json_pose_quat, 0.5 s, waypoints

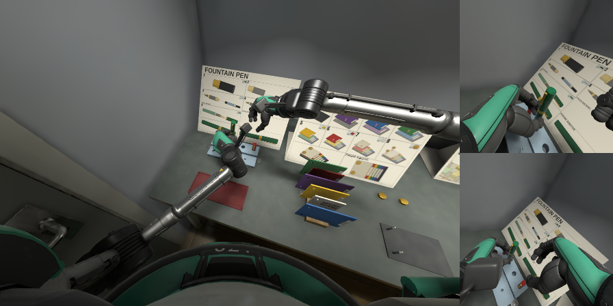R 501 -82 209, 10 20 -98, 94 30 16, 30, tips 15 24 124, 24 69 126, 7 69 125, -10 40 66, -22 39 59. L 535 3 111, 73 -37 -58, -49 -87 -7, 8, tips 14 -33 124, 23 -56 126, 7 -58 125, -10 -43 56, -22 -42 51. Base. Head 1 50. Camera 99 1 572, 60 1 -80, 2 -100 0
{"right": {"position": [0.501, -0.082, 0.209], "rotation": [0.016, -0.582, -0.806, -0.110], "gripper": 0.030, "thumb": [0.015, 0.024, 0.124], "index": [0.024, 0.069, 0.126], "middle": [0.007, 0.069, 0.125], "ring": [-0.010, 0.040, 0.066], "little": [-0.022, 0.039, 0.059]}, "left": {"position": [0.535, 0.003, 0.111], "rotation": [0.088, 0.855, -0.241, 0.450], "gripper": 0.008, "thumb": [0.014, -0.033, 0.124], "index": [0.023, -0.056, 0.126], "middle": [0.007, -0.058, 0.125], "ring": [-0.010, -0.043, 0.056], "little": [-0.022, -0.042, 0.051]}, "base": [0.000, 0.000, 0.000], "head": [0.018, 0.874]}

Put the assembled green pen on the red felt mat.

{"right": {"position": [0.471, -0.127, 0.206], "rotation": [0.085, -0.761, -0.609, -0.206], "thumb": [0.015, 0.023, 0.125], "middle": [0.006, 0.069, 0.125], "ring": [-0.010, 0.040, 0.065], "little": [-0.021, 0.039, 0.059]}, "left": {"position": [0.469, 0.017, 0.120], "rotation": [-0.054, 0.885, -0.382, 0.262], "gripper": 0.000, "thumb": [0.017, -0.048, 0.119], "index": [0.021, -0.047, 0.123], "middle": [0.007, -0.053, 0.123], "little": [-0.021, -0.041, 0.051]}, "head": [0.017, 0.874]}
